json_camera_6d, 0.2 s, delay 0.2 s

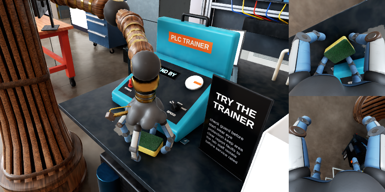R -875 -39 524, 0 85 53, 92 -20 33, 195, tips 0 -110 179, 109 0 179, 0 109 179, -109 0 179. L 4 159 732, 0 85 53, -92 -21 34, 108, tips 0 64 179, 62 0 179, 0 -64 179, -64 0 179. Camera 546, 0 -85 -53
{"right": {"position": [-0.875, -0.039, 0.524], "rotation": [-0.383, -0.488, 0.785, 0.924, -0.198, 0.327], "gripper": 0.195, "thumb": [0.000, -0.110, 0.179], "index": [0.109, 0.000, 0.179], "middle": [0.000, 0.109, 0.179], "ring": [-0.109, 0.000, 0.179]}, "left": {"position": [0.004, 0.159, 0.732], "rotation": [-0.396, 0.485, -0.780, -0.918, -0.206, 0.338], "gripper": 0.108, "thumb": [0.000, 0.064, 0.179], "index": [0.062, 0.000, 0.179], "middle": [0.000, -0.064, 0.179], "ring": [-0.064, 0.000, 0.179]}}

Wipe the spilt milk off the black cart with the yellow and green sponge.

{"right": {"position": [-0.875, -0.039, 0.524], "rotation": [-0.382, -0.487, 0.785, 0.924, -0.199, 0.327], "gripper": 0.195, "thumb": [0.000, -0.110, 0.179], "index": [0.109, 0.000, 0.179], "middle": [0.000, 0.109, 0.179], "ring": [-0.109, 0.000, 0.179]}, "left": {"position": [-0.004, 0.109, 0.696], "rotation": [-0.396, 0.485, -0.780, -0.918, -0.206, 0.338], "gripper": 0.106, "thumb": [0.000, 0.063, 0.179], "index": [0.063, 0.000, 0.179], "middle": [0.000, -0.063, 0.179], "ring": [-0.063, 0.000, 0.179]}}
